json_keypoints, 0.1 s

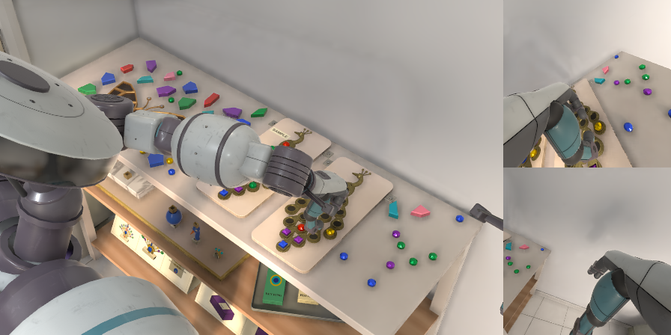R 718 -380 265, 0 0 -100, 100 0 0, 119, tips 21 -14 152, 30 130 154, 6 130 155. L 699 63 44, -1 -1 -100, -99 -16 1, 16, tips 26 -32 136, 26 -82 135, 9 -55 93. Base. Camera 2 -543 1083, 45 56 -69, 77 -63 -1
{"right": {"points": [717.8, -380.0, 385.4, 648.4, -380.2, 265.3, 787.4, -380.2, 265.5], "thumb": [21.3, -13.5, 151.9], "index": [30.0, 129.6, 153.6], "middle": [5.7, 130.2, 154.5]}, "left": {"points": [699.9, 64.2, 164.2, 681.1, 60.6, 44.4, 717.0, 66.4, 44.1], "thumb": [25.7, -31.8, 136.0], "index": [25.9, -82.4, 135.3], "middle": [8.8, -54.8, 92.9]}, "base": [0.0, 0.0, 0.000]}

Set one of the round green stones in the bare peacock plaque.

{"right": {"points": [719.1, -380.8, 383.6, 649.6, -380.7, 263.6, 788.6, -380.7, 263.6]}, "left": {"points": [720.4, 19.7, 164.1, 703.1, 16.8, 44.1, 737.7, 23.0, 44.1], "thumb": [24.6, -33.3, 134.1], "index": [25.8, -82.6, 135.4], "middle": [8.8, -54.8, 92.5]}, "base": [0.1, 0.0, 0.000]}
